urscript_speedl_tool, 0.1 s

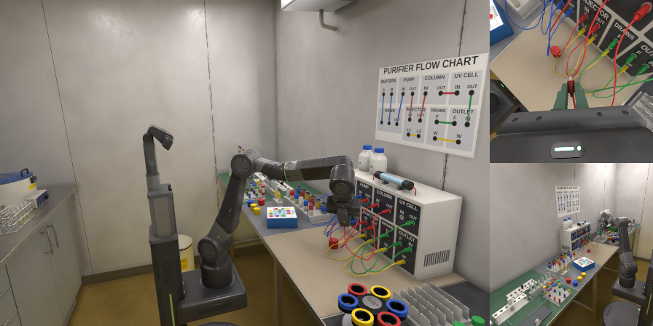R 350 479 991, 22 87 44, 90 0 -44, 13. Base. Camera 683, -1 23 97, 100 4 0

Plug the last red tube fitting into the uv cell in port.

speedl(in_tool([0.088, 0.153, -0.022, -0.54, -0.01, 0.98]), a=5)
rq_move(255)
set_base([0.000, 0.000, 0.00])
